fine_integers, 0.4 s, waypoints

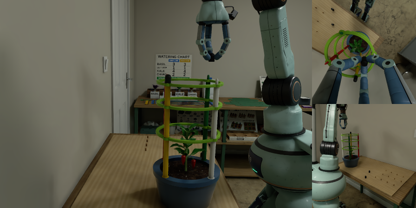R 313 274 1256, -5 -6 -100, -8 100 -6, 14, tips 0 -15 147, 13 7 147, -13 8 147. Base. Camera 458 1079 1257, 2 -98 -19, -100 -3 2
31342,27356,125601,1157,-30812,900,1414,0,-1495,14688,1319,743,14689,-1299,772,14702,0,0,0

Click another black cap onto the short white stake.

31115,31735,122187,935,-30862,838,0,0,-1344,14588,953,539,14539,-899,572,14501,22,59,-1
